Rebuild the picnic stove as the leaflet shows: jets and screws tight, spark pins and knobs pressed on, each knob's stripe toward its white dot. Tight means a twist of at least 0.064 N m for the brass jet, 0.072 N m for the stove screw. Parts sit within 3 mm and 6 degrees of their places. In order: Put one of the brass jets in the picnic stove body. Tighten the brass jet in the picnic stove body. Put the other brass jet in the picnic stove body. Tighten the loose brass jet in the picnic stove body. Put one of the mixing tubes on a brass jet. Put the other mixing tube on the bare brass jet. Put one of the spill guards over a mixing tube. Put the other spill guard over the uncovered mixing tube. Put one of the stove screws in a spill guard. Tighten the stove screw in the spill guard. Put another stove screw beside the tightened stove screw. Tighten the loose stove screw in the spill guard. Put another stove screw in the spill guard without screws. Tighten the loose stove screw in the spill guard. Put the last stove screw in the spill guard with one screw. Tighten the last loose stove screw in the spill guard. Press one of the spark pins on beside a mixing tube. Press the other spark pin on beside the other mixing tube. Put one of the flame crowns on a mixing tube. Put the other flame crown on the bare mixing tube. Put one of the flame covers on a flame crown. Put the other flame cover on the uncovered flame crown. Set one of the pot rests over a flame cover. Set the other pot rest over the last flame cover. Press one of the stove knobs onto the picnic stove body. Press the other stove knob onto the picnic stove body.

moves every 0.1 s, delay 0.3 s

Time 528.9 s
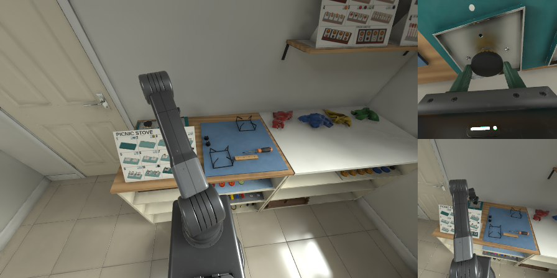C547 R441674458499594535400500497058e460564365 E494546

hold
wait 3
R501496499
R501488499
R505481499500501500500
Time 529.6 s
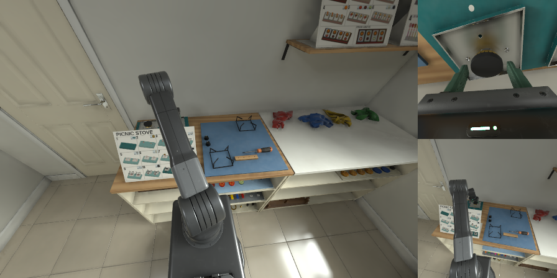C547 R441674458499594535400500497071e460564365 E494546

R515477499499502500500
R528480499498504500460
R543489499497506500460
R552497499496508500460
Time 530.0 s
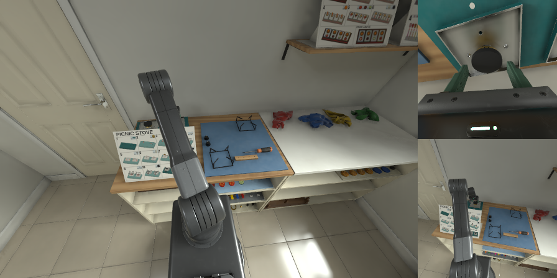C547 R442670458499594535400500498071e461562364 E494546

R556502498495509501500
R555502498496509501471
R555501498496508500500
R554501498496508500500
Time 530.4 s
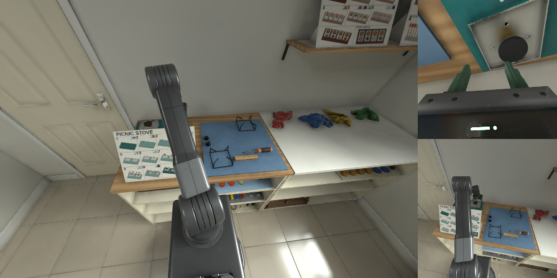C547 R458665458502595531400500506053e469557364 E494546

R554501499496508500500
R554502499496509501500
R554502498496509501500
R555502498496508501500
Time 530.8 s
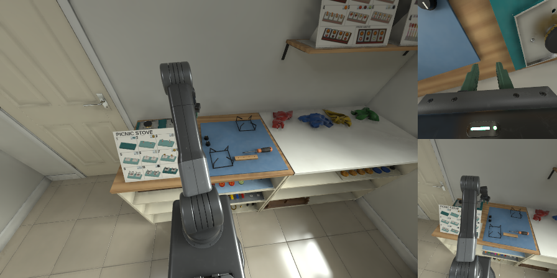C547 R481666458504597525402500519024e480557367 E494546

R554501498496508501500
R554501498496509501500
R553502498496508501500
R553502499496508501500
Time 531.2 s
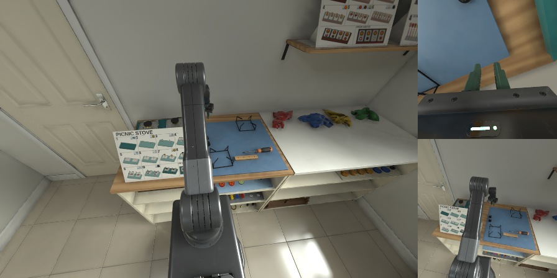C547 R504667457505598518405499531024e492558370 E494546

R553502498496509502500
R553501498497509502500
R553501498497508502500
R553501498497508502500
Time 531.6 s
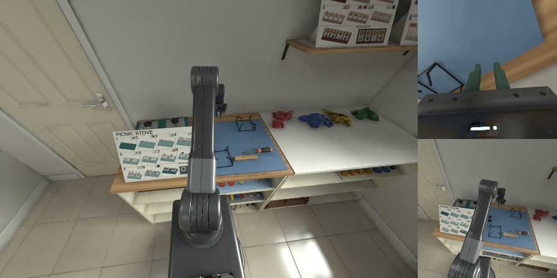C547 R527668457505599511409500542024e504562373 E494546

R553502498496508502500
R551502499497508501500
R547506499497508501500
R538509499498506502500
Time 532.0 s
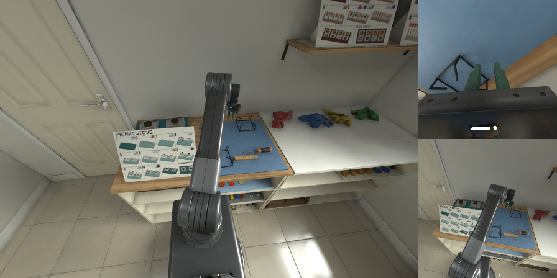C547 R549669457502600506415499553024e517569376 E494546

R524512499499504501500
R511511499
hold
R500500499500500500500
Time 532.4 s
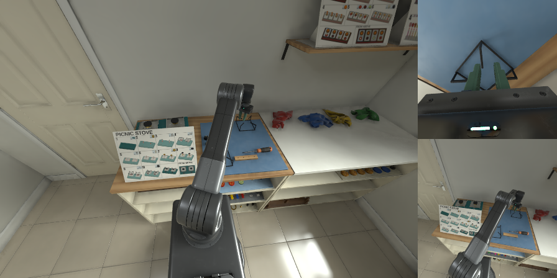C547 R569672457500600501422499562024e529581379 E494546

hold
hold
hold
hold
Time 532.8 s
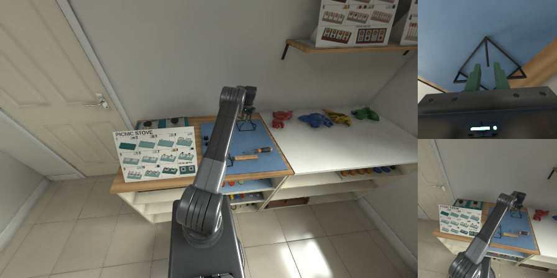C547 R572675457500600501423500564024e531584380 E494546

R497499498
hold
hold
hold
R499505500
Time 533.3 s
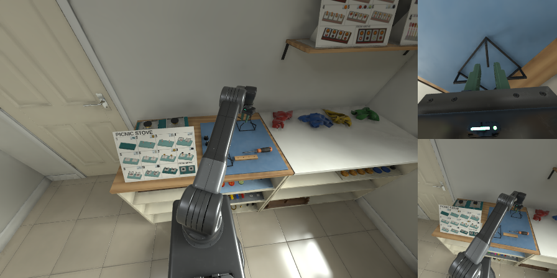C547 R572675457500600500423500564024e531584380 E494546

R499511500
R499515500
R500515499500500499500
R500513499
R499511499
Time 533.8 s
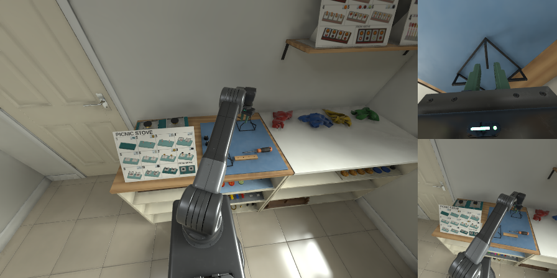C547 R572678457500600500423500564024e531586380 E494546

R499506499
hold
hold
R499498499500500500476
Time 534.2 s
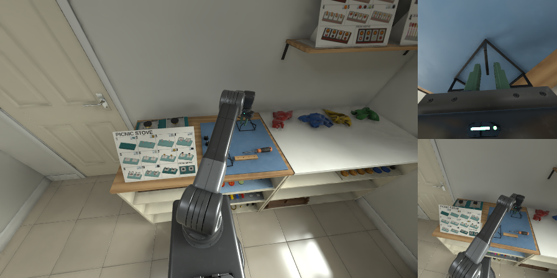C547 R572684457500600500423500564024e531589381 E494546

R499499499
hold
hold
hold
hold
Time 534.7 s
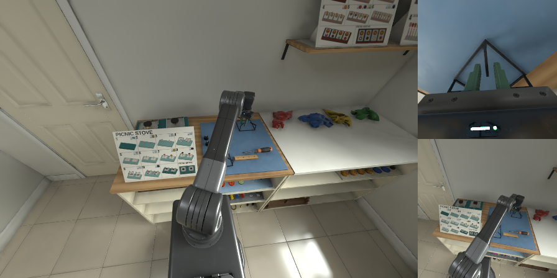C547 R572684457500600500423500564024e531590382 E494546

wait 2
R499490499
R496481499
R481475498
R464477496500499500500
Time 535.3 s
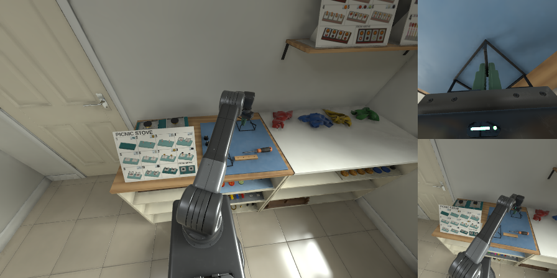C547 R572684457500600500423500564004e531590382 E494546

R452481496
R448486495500499500500
R446488495500499500500
R446487496501499500500
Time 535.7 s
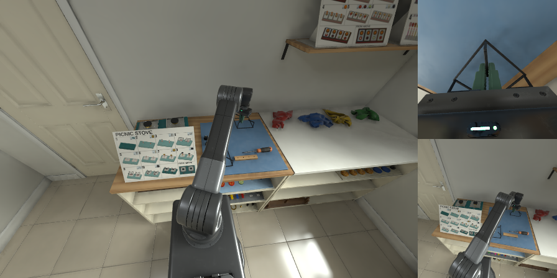C547 R564676456500600500423500563004e526581380 E494546

R446487496501499500500
R446488495500499500500
R445489495500498500500
R446488495
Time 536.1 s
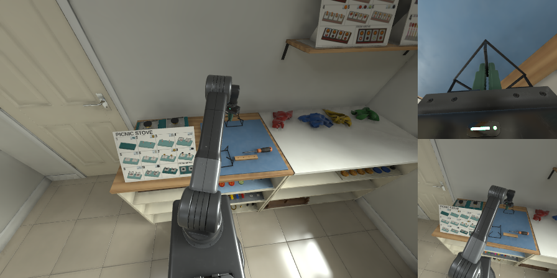C547 R542671455500600500422500562004e514570377 E494546

R446487496500499500500
R446488496500499500500
R446489495
R447488495500499500500
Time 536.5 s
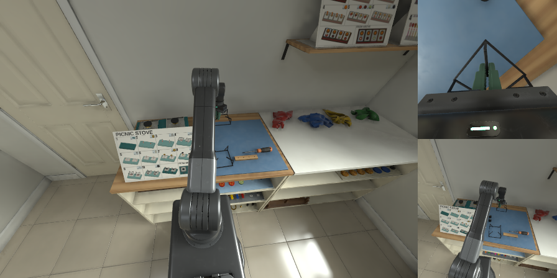C547 R519667453500600500420500560004e502563374 E494546

R447488496500498500500
R446488496
R446489495500499501500
R447488495500499501500
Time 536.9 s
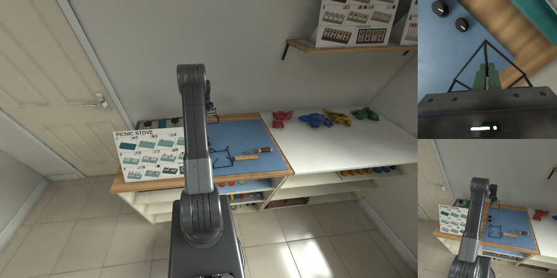C547 R496662452501600500420501560004e490559370 E494546

R447488496
R447488496501499500500
R447489495500498500500
R447489496
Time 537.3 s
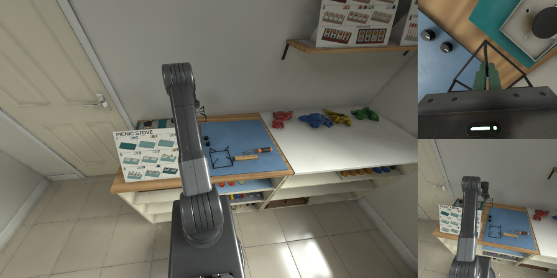C547 R476658450500600499419501558004e479557367 E494546

R448495496500499500500
R451503496
R464520497501499500500
R480534498
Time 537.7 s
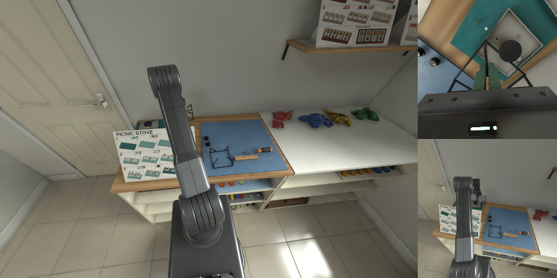C547 R451653448500600499417501556004e467559365 E494546

R493533499
R500522499
R502509499
hold
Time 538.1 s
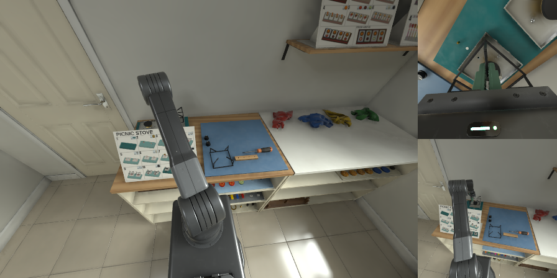C547 R435661447501600500417501555004e459566366 E494546

R501498499
hold
hold
hold
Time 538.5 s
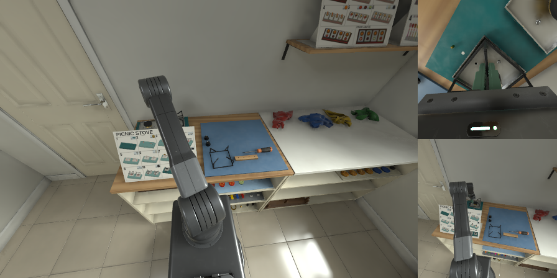C547 R434667447501600500417501555004e458569367 E494546

R502499499
R503498499
R503498500
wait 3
R501499498
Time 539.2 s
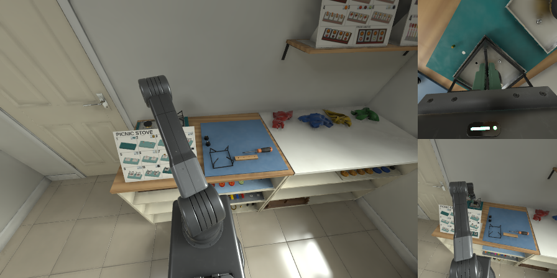C547 R435667447501600500417501555004e458568367 E494546

R501501498
R500503498
R500504498
R501504499500499501500
R501504499
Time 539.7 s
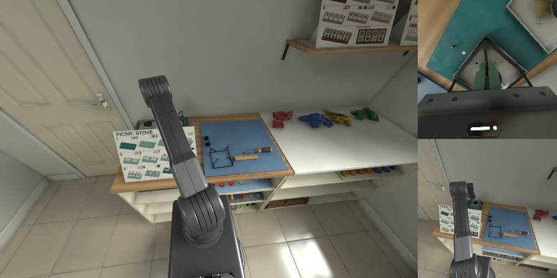C547 R435668447501600500417501555004e458568367 E494546

R501504499
R501503499
R501503499
R501504499
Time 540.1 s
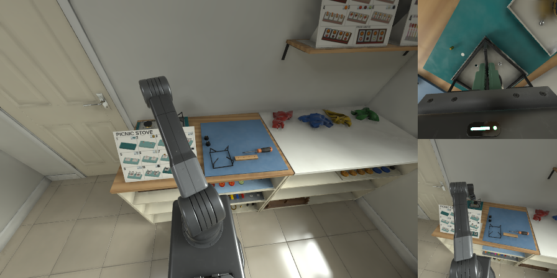C547 R435670447500600499416500555004e458569367 E494546

R501503499
hold
R501499499
hold
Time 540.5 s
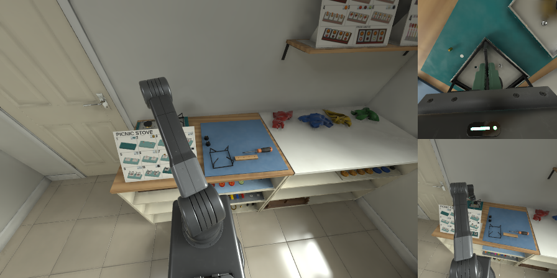C547 R435673447500600500416500555004e457570368 E494546

hold
R501499499500500500515
R501499499500500500511
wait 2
R501496500
R501489500
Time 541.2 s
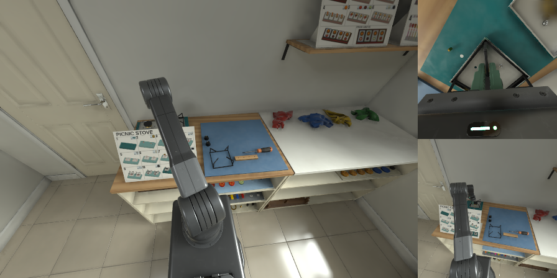C547 R435673447500600500416500555018e457571368 E494546

R502480498
R506473496
R516473493500501500509
R533478488
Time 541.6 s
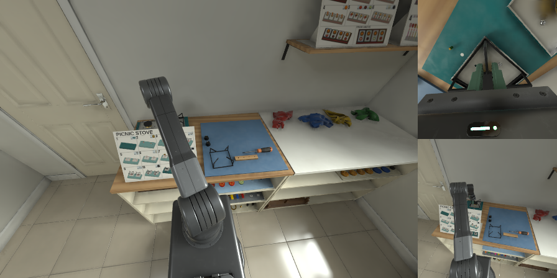C547 R435670447500600500416500555015e457570368 E494546

R547484483
R553487480
R553489480
R553490479
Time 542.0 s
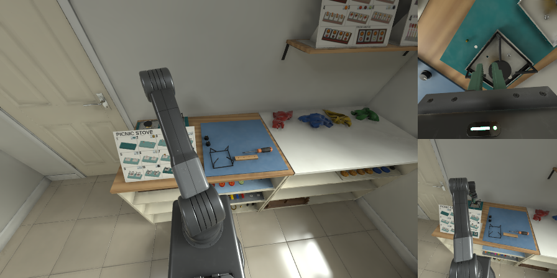C547 R444660444500600500417500555015e462561364 E494546

R552490478500501500500
R551490475
R549491471
R546493467
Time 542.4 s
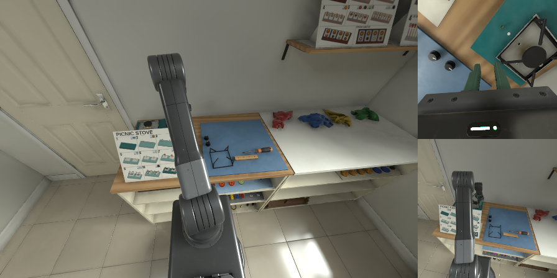C547 R464656436500600500417500555024e474549358 E494546

R543494464
R540495460
R537495457500501499500
R533497454
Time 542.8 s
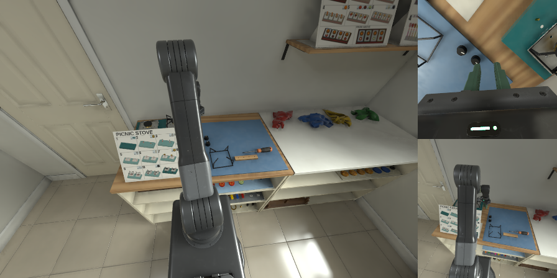C547 R487653423499600500417499556024e485539350 E494546

R530498451
R527499450
R526499449499501500500
R525501449
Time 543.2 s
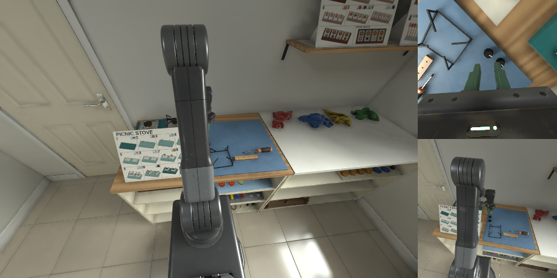C547 R502651405500600501418499557024e493530339 E494546

R523507451
R520521458
R515535469
R508544484
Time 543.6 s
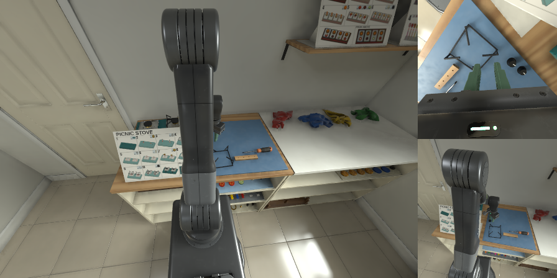C547 R513652384499600500418499557024e498523327 E494546

R502543494
R500534499
R500521499
R500508499
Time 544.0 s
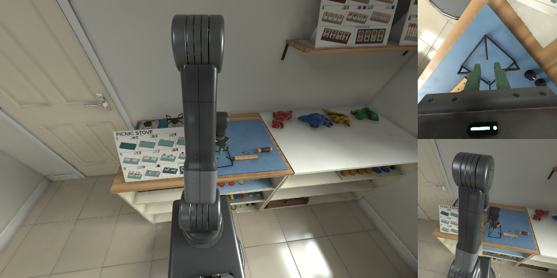C547 R518665373499600500418500557024e501525332 E494546

R499501499
hold
hold
hold
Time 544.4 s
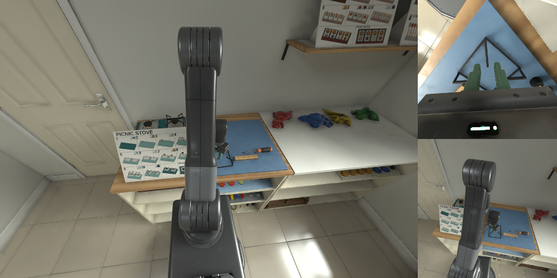C547 R519675372500600499418500557024e502531342 E494546

hold
R499500499
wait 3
R501505499501501500500
R501511499
R501515499
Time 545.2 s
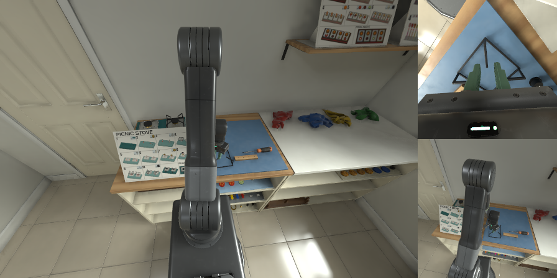C547 R518675373500600500418500557024e501531342 E494546

R501515499
R500514499
R500512499
hold
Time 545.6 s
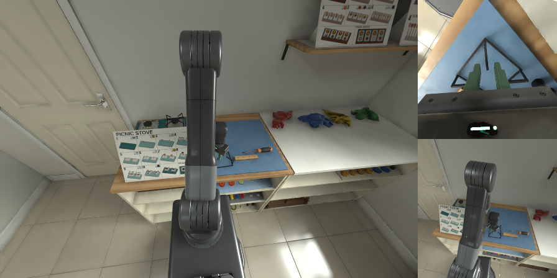C547 R518678373500600500419500558024e502534346 E494546

hold
R500499499
R500500499500500500476
hold
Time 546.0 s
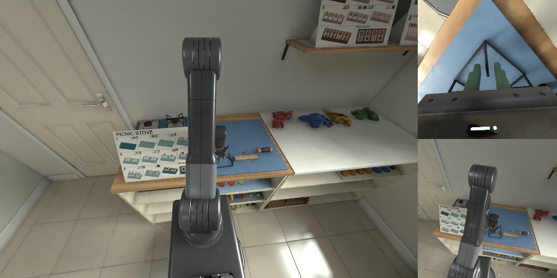C547 R519684372500600500419500558024e502537350 E494546

hold
hold
hold
hold
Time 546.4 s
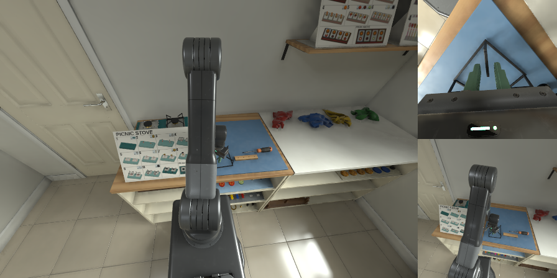C547 R519684373500600500419500558024e502537351 E494546

hold
hold
hold
hold
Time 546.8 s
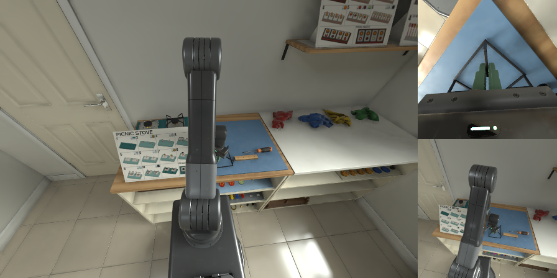C547 R519684373500600500419500558004e502537351 E494546

R499491499
R499482499
R500473499
R500466500
R498458506501498499500
R495454515501495499500
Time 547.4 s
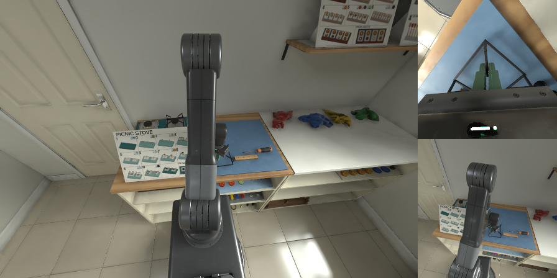C547 R518680372500600500419500558004e502535347 E494546

R491461529500490500500
R487472542500486500500
R485481550500484500500
R484486552500483500500
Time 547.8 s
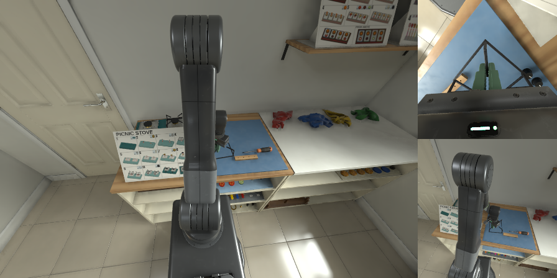C547 R517662377500600501416500554004e501525332 E494546

R480488551500483500500
R474488548501482500500
R467489542501482500500
R461491537501481500500
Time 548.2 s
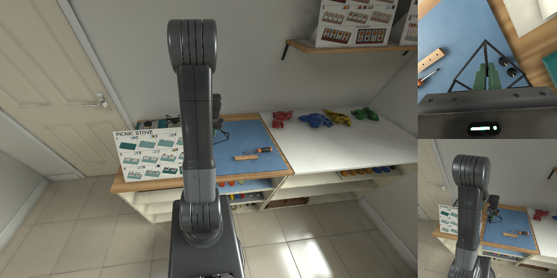C547 R511654398500600499405500532004e498527335 E494546

R456494531501481500500
R451496526501481500500
R448497520501482500500
R447497516500483500500
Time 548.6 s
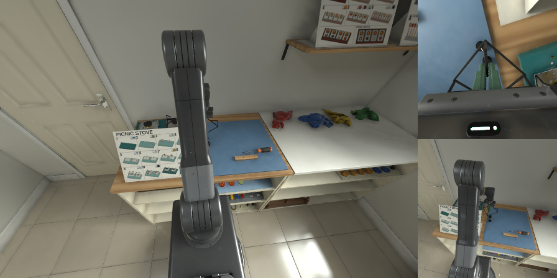C547 R496651416500600500400500505004e492533343 E494546

R446498513500483500500
R445499512501483500500
R445500511501484501500
R446499512500484501500
